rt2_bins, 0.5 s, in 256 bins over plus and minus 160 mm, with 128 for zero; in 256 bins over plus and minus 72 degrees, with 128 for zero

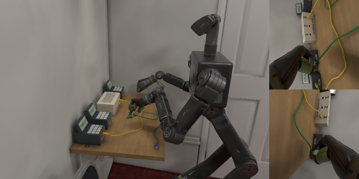R 434 -503 55, 46 -54 -71, 75 66 -1, 4, tips 17 33 124, 17 58 126, 7 45 62, -10 43 56, -22 41 51. L 443 -22 78, 53 46 -71, -65 76 1, 4, tips 15 -33 124, 16 -58 126, 7 -45 62, -10 -42 56, -22 -42 51. Base. Camera 297 1283 757, 9 -93 -36, -99 -10 1

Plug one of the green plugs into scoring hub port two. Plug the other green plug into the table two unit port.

0 152 132 130 128 128 165 255 128 128 128 128 128 128 128 128 128 128 128 128 128 128 128 151 40 127 128 128 92 255 128 128 128 128 128 128 128 128 128 128 128 128 128 128 128 128 128 128
